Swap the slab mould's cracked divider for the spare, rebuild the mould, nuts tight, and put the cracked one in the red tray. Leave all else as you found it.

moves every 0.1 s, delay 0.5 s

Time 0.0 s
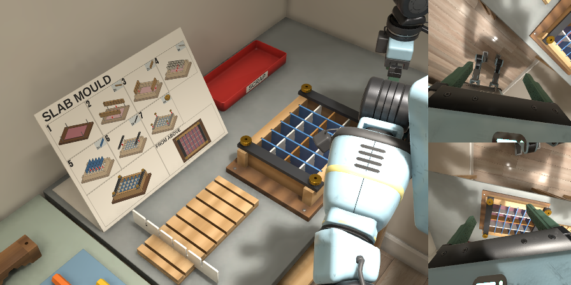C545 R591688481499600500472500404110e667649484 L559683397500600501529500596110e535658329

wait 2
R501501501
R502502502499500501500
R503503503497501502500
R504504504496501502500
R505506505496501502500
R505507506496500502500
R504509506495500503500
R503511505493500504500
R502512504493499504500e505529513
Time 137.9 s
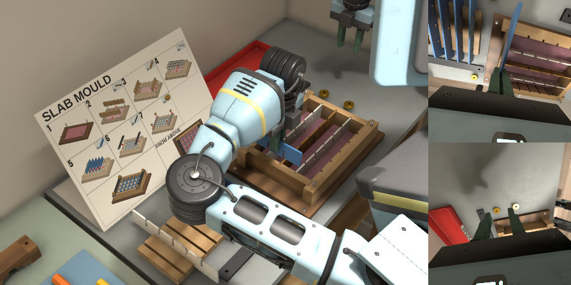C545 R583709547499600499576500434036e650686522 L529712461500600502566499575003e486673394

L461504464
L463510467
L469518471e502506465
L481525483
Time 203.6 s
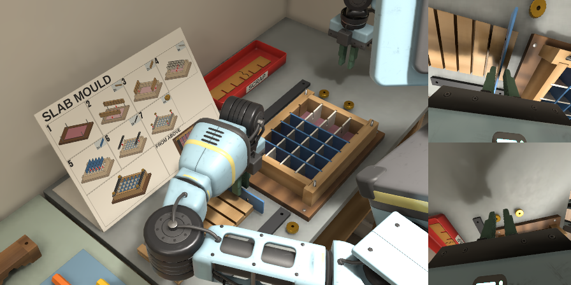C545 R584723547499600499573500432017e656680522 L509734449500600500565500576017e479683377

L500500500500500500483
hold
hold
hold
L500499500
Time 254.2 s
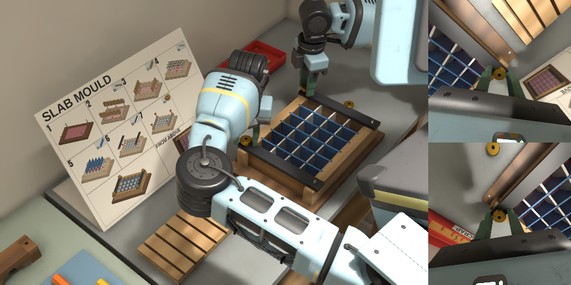C545 R554724523499600500536500407033e631681519 L514724477500600502400500506033e491674402

R500501500500445499500 L500501500500445499500
R500499500500444500500e500498501 L500500500500445500500
R500500500500444500500 L500500500499444500500e500495500
R500500500500444500500 L500500500499444500500
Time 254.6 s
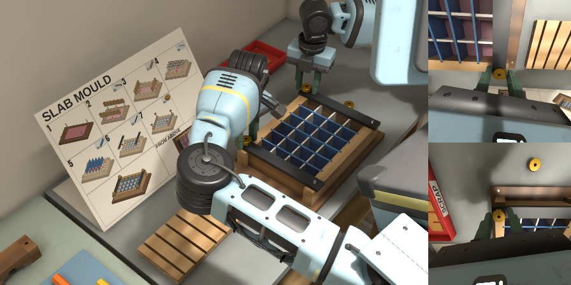C545 R554724523499600500593501463033e631681519 L514724477500600502428501430033e491672402

R499498500500445500500 L500498501500445500500
R500502500499445499500 L500502499500445499500
R500500500500457500500 L500500500500458499500
R500500500500479500500 L500500500500480500500
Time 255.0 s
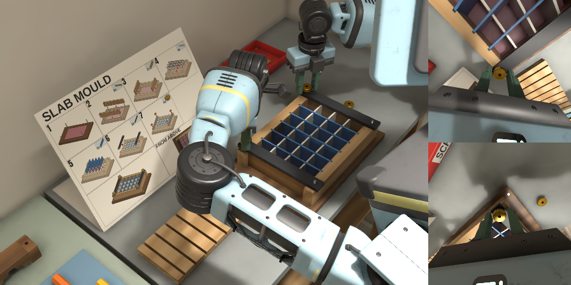C545 R554725523499600500590501544033e631681519 L514725477501600501503501400033e491671402

L500500500500494500500
hold
L500500500
hold
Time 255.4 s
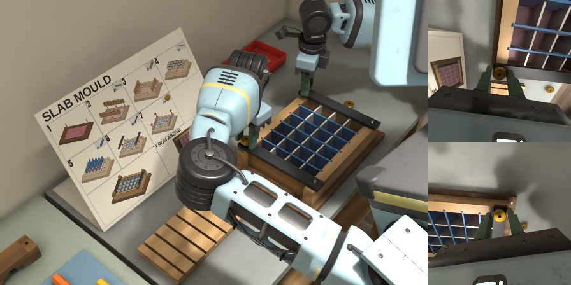C545 R554724523499600500538501592033e631681519 L514724477500600502569501427033e491669402

hold
R500501500
hold
hold
hold
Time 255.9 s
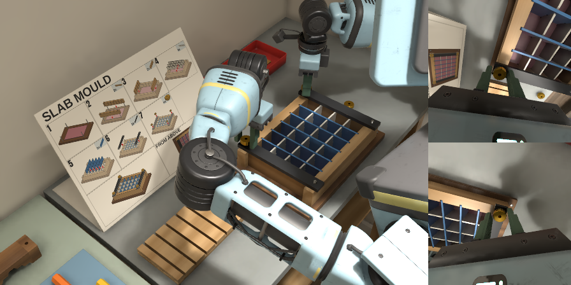C545 R554724523499600500520501598033e631681519 L514724477501600502581500441033e491669402

R500500500500500500467 L500500500500500500467
hold
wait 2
R500500499500512500500e501496500 L500500500500512500500
R500500499500534500500 L500500500500534500500
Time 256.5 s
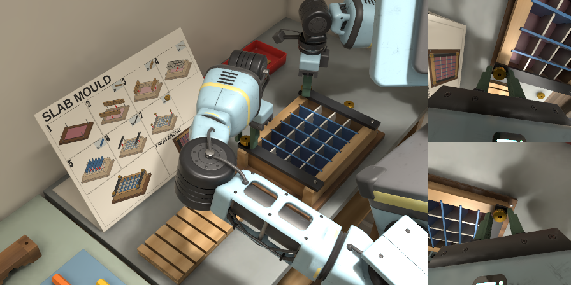C545 R554725523499600500521501598033e631681519 L514724477501600502581500441033e491669402

R500500499500549500500 L500500500500549501500
R500500500500554500500 L500500500500554501500e499502500
R500500500501556500500 L500500500501556501500
R500500500501556500500e501498500 L500500500501556500500
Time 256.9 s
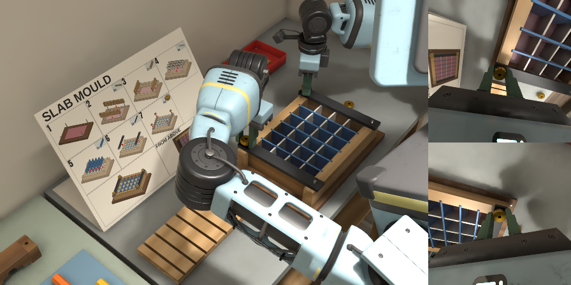C545 R554725523499600500523500597026e631681519 L514724477501600502580501439026e491669402

R500500500501555500500 L500500500501556500500
R501500500501556500500 L500500500501556501500
R501500500501556500500e501499500 L500500500501555501500
R501500500500556500500 L500500500501556500500
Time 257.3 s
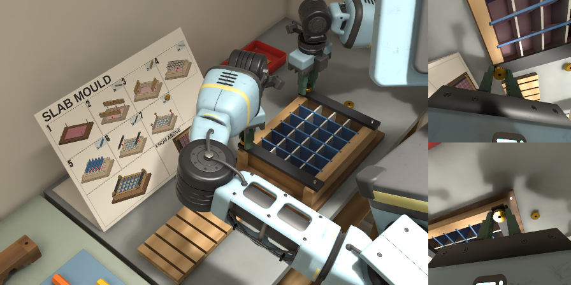C545 R554725523499600499581501559026e631681519 L514724477501600501520501402026e491670402

R501500500500556500500 L500500500501556500500
R501500500501555500500e500499500 L500500500501555500500
R501500500501555500500 L500500500501555500500
R501500500501556500500 L500500500501556500500
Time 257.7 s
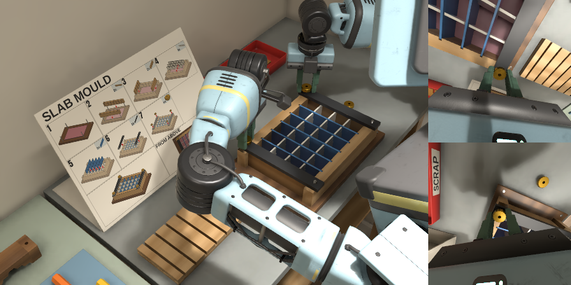C545 R554725523499600500600501490026e631681519 L514724477500600501450501413026e491672403

R501500500501557500500e503499501 L500500500501556500500e500500498
R501500499501556500500 L500500500501556500500
R502500499501556500500 L500500500501556500500
R502500499501556500500e502498500 L500500500501556501500
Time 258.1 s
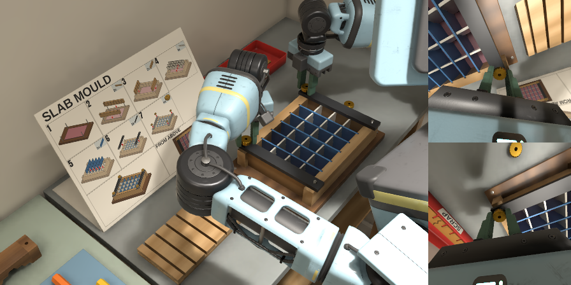C545 R554725523499600500552500414026e631681519 L514724477500600501401500488026e491674403

R502500499500555500500 L500500500501556501500
R501500499500556500500 L500500500501556501500
R501500499500556500500e500499500 L500500500501555501500
R501500499500556500500 L500500500501556501500
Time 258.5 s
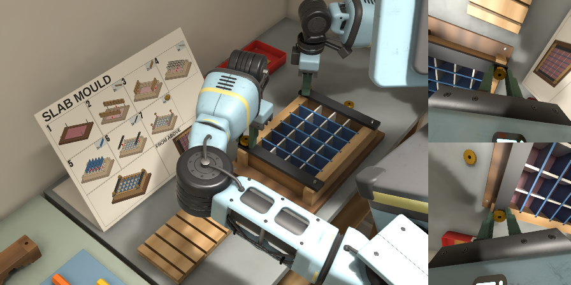C545 R554725523499600499471499404026e631681519 L514724477501600501425500566026e491674402

R501500499500556500500 L500500500501556501500
R501500499500555500500e501500501 L500500500501556500500
R501500499500555500500 L500500500501556500500e499501499
R501500499500556500500 L500500500501556500500
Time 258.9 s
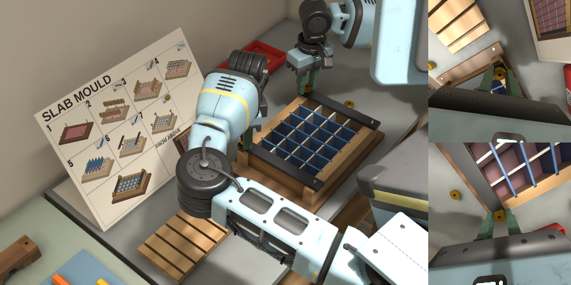C545 R554725523499600500410499457026e631681519 L514724477501600501497499600026e491675403

R501500499501556500500 L500500500501555500500
R500500499501555500500 L500500500501555500500
R500500499500543500500 L500500500501543500500
R500500499500521500500 L500500500501521500500
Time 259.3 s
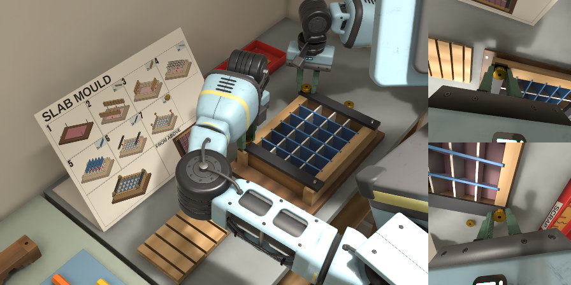C545 R554725523499600499407499537026e631680519 L514724477501600501572499569026e491677403

hold
hold
R500500499500500500510 L500500500500500500510
R500500499500500500507 L500500500500500500507
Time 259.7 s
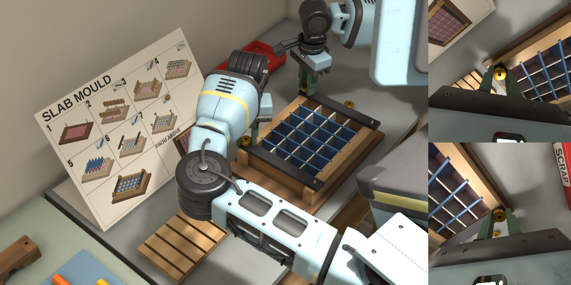C545 R554725523499600499463500593026e631681519 L514724477501600501600499496026e491677403

hold
hold
R500500500500497500500 L500500500500497500500
R500500500500483500500e501497500 L500500500500482500500
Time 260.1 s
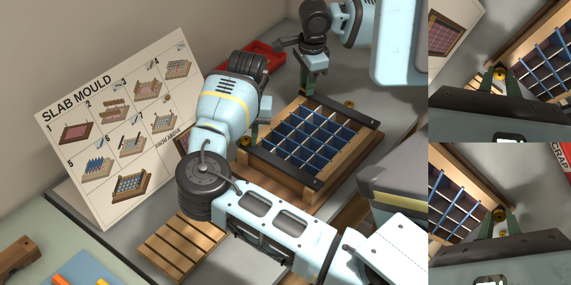C545 R554725523499600499473500596027e631681519 L514724477501600501599499486026e491678403

R500500500500467500500 L500500500500465500500
R500499500500454500500 L500500500500453500500
R500500500500447500500 L500500500500447500500
R500500500500445500500e500498500 L500500500500445499500
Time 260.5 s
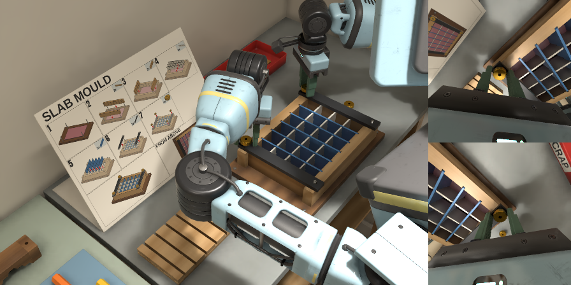C545 R554725523499600499472500596033e631681519 L514724477501600501599499486033e491678403

R500500500500445500500 L500500500500445499500
R500500500500444500500 L500500500499444499500
R501501500500444499500 L500500500499444499500e500495499
R500500501500444499500e500498500 L500500500500444500500
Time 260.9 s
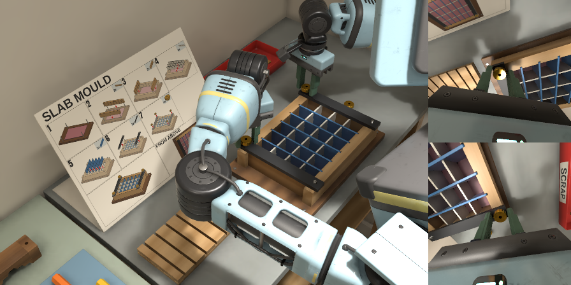C545 R554725523499600500427499569033e631681519 L514724477500600502592499540033e491678403

R500499500499444500500 L500499500500444500500
R500499500499445500500 L500499500500445500500
R500500500500445500500e500499500 L500500500500445499500
R500500500500444500500 L500501500500444499500
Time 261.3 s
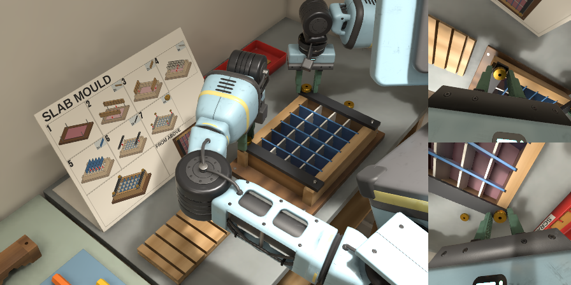C545 R554725523499600500400499493033e631681519 L514724477501600501533499594033e491677403

R500500500500444500500 L500500500499444499500
R500501500500445499500 L500500500499444500500
R500500500500445499500e499498499 L500500500500445500500
R500500500500450500500 L500500500500450500500
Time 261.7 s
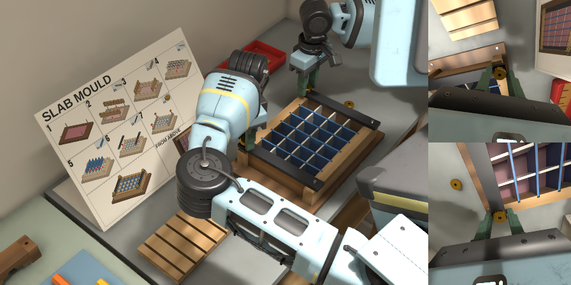C545 R555725523499600499438499422033e631681519 L514724477500600502453499588033e491675402

R500500500500459500500 L500500500500457500500
R500502500500476500500 L500501500500474500500
L500500500500491500500
R500499500500499500500
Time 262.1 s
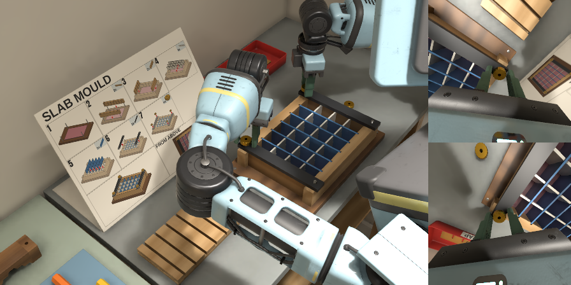C545 R554725523499600500505500400033e631681519 L514724477501600501406500534033e491675403

hold
R500500500500500500467 L500500500500500500467
hold
hold
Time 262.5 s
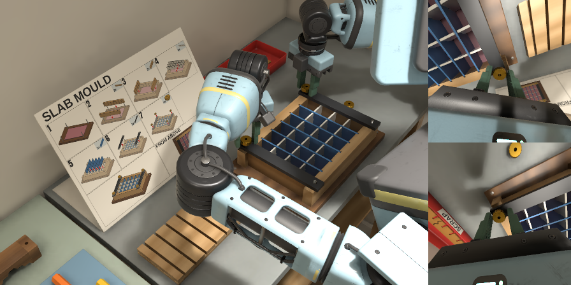C545 R554725523499600500560500420033e631681519 L514724477500600502404501474033e491674402

hold
R501500499500502500500 L500500500500503500500
R501500499500513500500 L500500500500514500500
R501500499500526500500e501498501 L500500500500528500500
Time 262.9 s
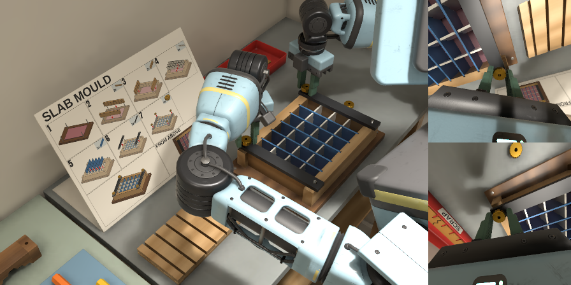C545 R554725523499600500561501420026e631681519 L514724477500600502404501473026e491674402

R501500499500540500500 L500500500500541500500e500499500
R501500499500550500500 L500500500500550500500
R501500499500555500500 L500500500501555500500
R501500499500556500500 L500500500501556501500
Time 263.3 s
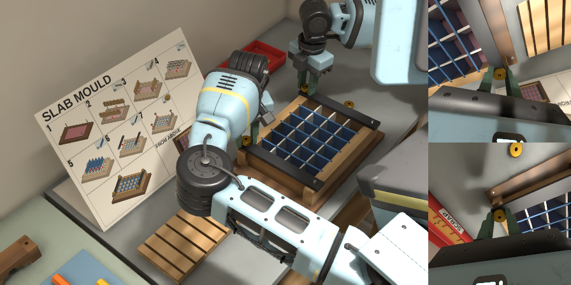C545 R554725523498600500560501420026e631681519 L514724477500600502403501475026e491674402

R501500499500557500500e500499500 L500500500501556501500
R501500499500556500500 L500500500501555501500
R501500499500557500500 L500500500501556501500
R501500499500557500500e501499500 L500500500501556501500
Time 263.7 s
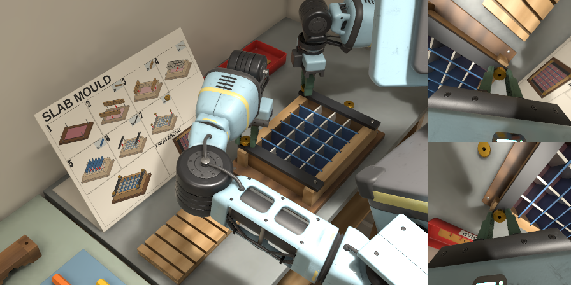C545 R554725523499600500510500400026e631680519 L514724477501600501405500531026e491674402

R501500499500556500500 L500500500501555500500
R501500499500556500500 L500500500501556500500
R501500500501557500500e501499500 L500500500501556500500
R501500500501555500500 L500500500501555500500
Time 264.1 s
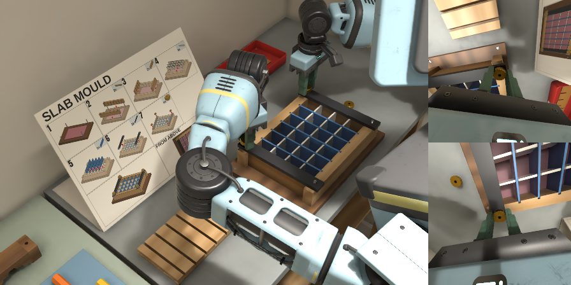C545 R554725523499600500426499433026e631681519 L513724477501600501468499595026e491675402

R501500501500547500500 L500500500501548501500
R501500501500536500500 L501500499500537501500
R501500500500521500500 L501500499500522500500
R501500499500508500500
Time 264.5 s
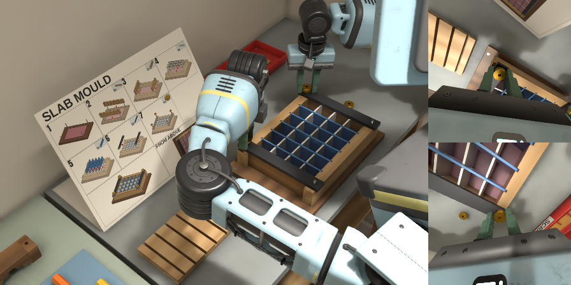C545 R554725523499600499400499508026e631681519 L513724477501600501548499588026e491677403

hold
hold
hold
R501500500500515500500e501497501 L500500500500516500500
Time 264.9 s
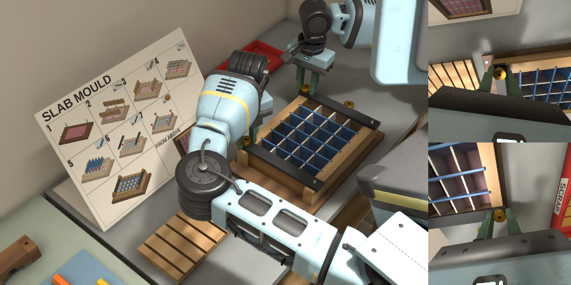C545 R554725523499600500423499563026e631681519 L514724477500600501590499544026e491677403

R501500500500529500500 L500500500500530500500e500498500
R501500500500535500500 L500500499500536500500
R501500500500535500500 L500500500501534501500
R501500499500523500500 L500500499500522501500
L500500500500508500500
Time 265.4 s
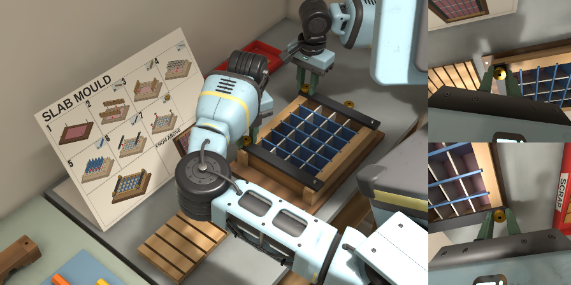C545 R554725523498600500425499566026e631681519 L514724477501600502591499542026e491678403

hold
hold
hold
R501500499499500500516 L500500500500501500516
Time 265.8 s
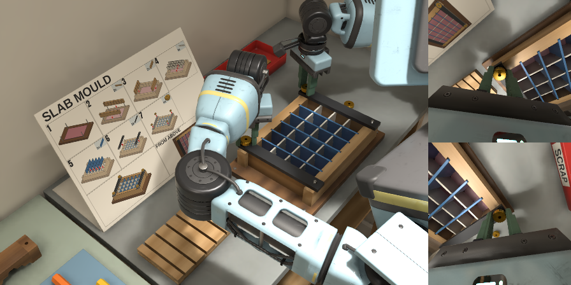C545 R554725523499600500461499592027e631680519 L514724477500600502600500497026e491677403

hold
hold
hold
R499499500 L500498500
R499497500 L500496500
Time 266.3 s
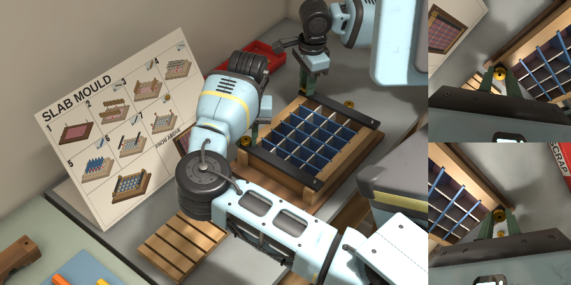C545 R554725523499600500468499595026e631680519 L514724477500600501600500491026e491677403

R500492500 L500492500
R501486500 L500487500
R503486500500494500500 L501486497500496500500
R506491501500484500500 L504491492500488500500
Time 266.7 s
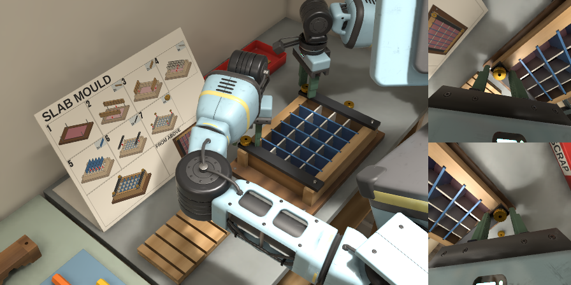C545 R555725523499600499468500595042e632680519 L514724477500600501600500490042e491677403

R509496502500474499500 L506496487500479500500
R512498502500467500500 L508499483500473499500
R514500502500464500500e514500504 L509500481500470499500
R514501502500464500500e514500504 L509500481499469500500
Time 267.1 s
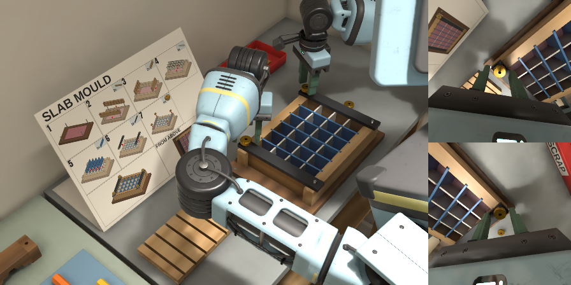C545 R555722523499600499468500595042e631679519 L514721477500600501600500490042e491676403

R514500502500464500500e513500503 L509500482499469500500e494496488
R514500502500463500500e513501503 L509500481500469499500
R513500502500463500500e513499502 L509499481500469499500
R514503502499463499500 L509502480499469499500
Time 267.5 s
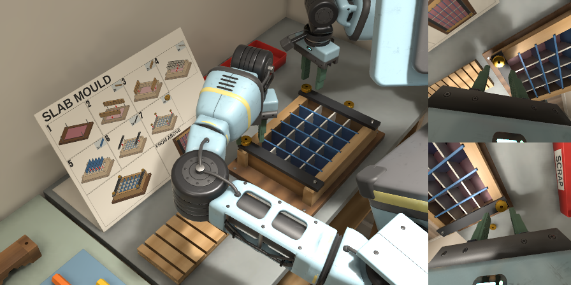C545 R557719524499600500443500582042e635678519 L515718473500600502599500512042e489674399

R513498503499463500500 L509499482500469500500
R515502502499463499500 L510502481499469500500
R514499502500463500500 L509499482499469500500
R513500502500464500500 L509499481500469499500
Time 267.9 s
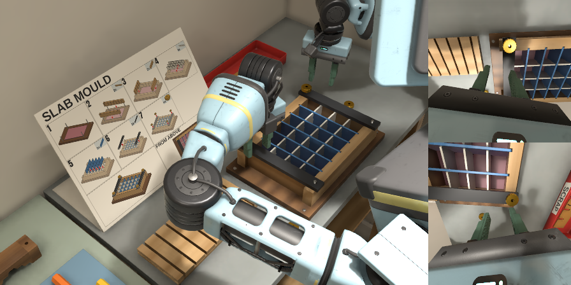C545 R564718525498600500406498534042e641678521 L520718464500600502580499560042e486673394

R513501502500464500500 L509500481500469499500
R514501501500463500500e515498501 L509500481499469500500e498494488
R514500502500463500500 L509500481499469500500
R514499502500463500500 L509500481500469500500
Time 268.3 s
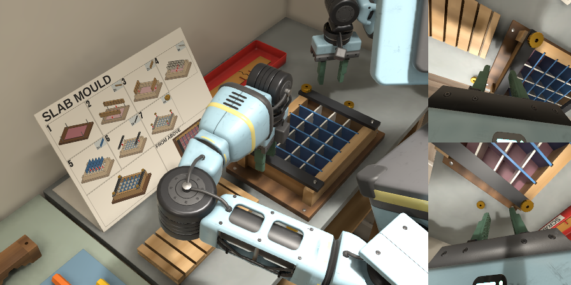C545 R570719526499600499402499479042e647679522 L524719456500600502545499589042e484672389

R513499502500463500500 L509500482500469499500
R514501502500463499500 L509500482499469499500
R513502502499464499500 L509500481499469500500e498494490
R511504502499463500500 L509500481500469500500e499491489
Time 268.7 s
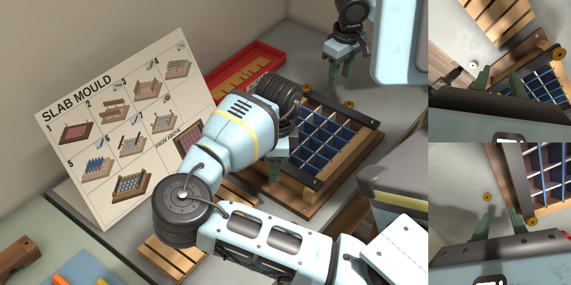C545 R576719526499600500428499431042e653680522 L527719447500600501500499600042e482671384

R508507501500465500500 L509500481500469500500
R503511500500469500500 L509500481499469499500
R500513500500473500500 L508504484499469499500
R500514501500474500500 L506509488500470500500
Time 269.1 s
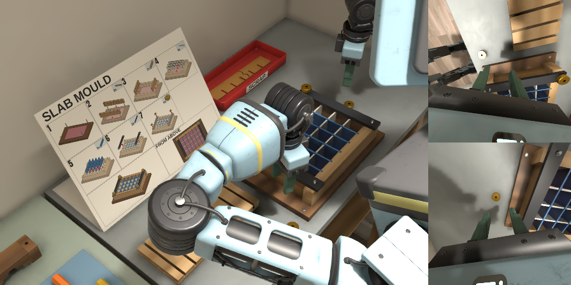C545 R582719527499600500475499403042e658681522 L531719439501600501455499589042e481669379

R500514501500475500500e502503500 L504514493500472500500
R500513500500475500500e502502500 L502518497499475500500e499504501
R500513500500474500500 L500519500499477500500e498505501
R500514500500474500500 L500519500500479500500e499505501
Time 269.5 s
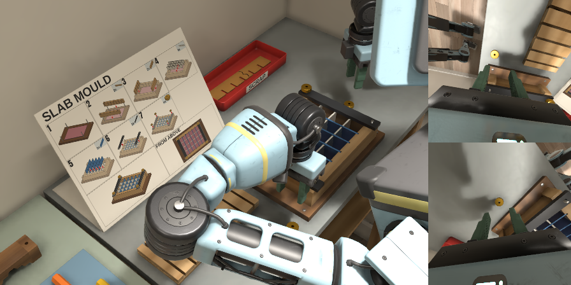C545 R586722527499600499525500403042e661683522 L535719431501600501420500560042e480667375

R500514500500475500500 L500520500500479500500
R500513500500475500500 L500519500500479500500
R499511500500477501500 L500516500500481500500
R500510499499481500500 L500513500500485500500
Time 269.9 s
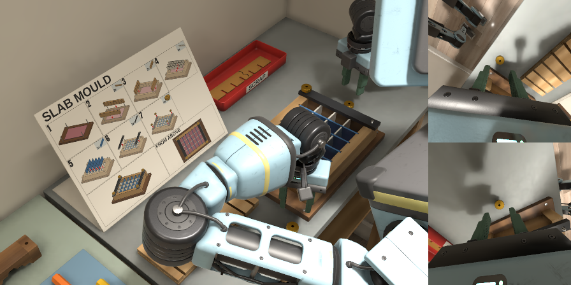C545 R586728528499600499559500420042e662685522 L537724427500600501402500522042e480668374

R500507500500487500500 L500509500500490500500
R500503500500494500500
hold
hold
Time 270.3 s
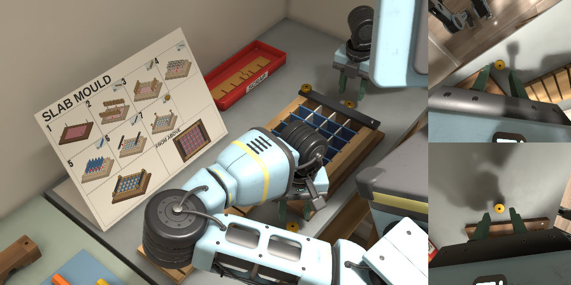C545 R586734528499600500585500448042e662688522 L537733427500600501401501490042e480671375

hold
hold
hold
hold
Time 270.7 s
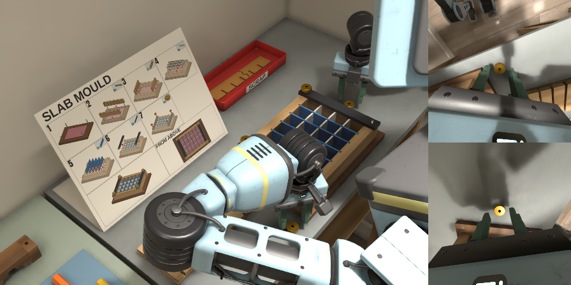C545 R585737528499600499594501466042e663689522 L537737427500600501403501475042e479673375

R499507500 L500507500
R499513500e501503499 L500514501
R500516500e502504499 L500516501500501499500
R500514500e500502500 L500513501
Re501503500 L501509499500501500500
R500501500
hold
